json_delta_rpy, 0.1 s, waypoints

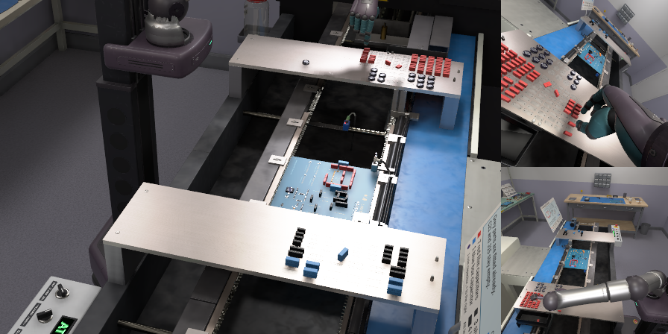R 625 167 300, 1 -3 -100, 0 -100 3, 6, tips 15 32 125, 15 62 125, 6 43 75, -10 41 66, -21 39 59. Base. Camera 823 -1840 1196, -22 79 -57, 96 27 1

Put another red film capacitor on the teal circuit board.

{"arm": {"position": {"x": 1.0, "y": 33.7, "z": -14.5}, "rotation": {"roll": 0.3, "pitch": 0.3, "yaw": 0.1}, "thumb": {"thumb_x": 0.1, "thumb_y": -0.1, "thumb_z": 0.0}, "index": {"index_x": 0.0, "index_y": -0.7, "index_z": 0.4}, "middle": {"middle_x": -0.1, "middle_y": 0.1, "middle_z": 0.2}, "ring": {"ring_x": 0.0, "ring_y": 0.0, "ring_z": -1.4}, "little": {"little_x": 0.5, "little_y": 0.1, "little_z": -1.4}}, "base": {"forward": -0.1, "left": -0.2, "turn_left": 0.0}}
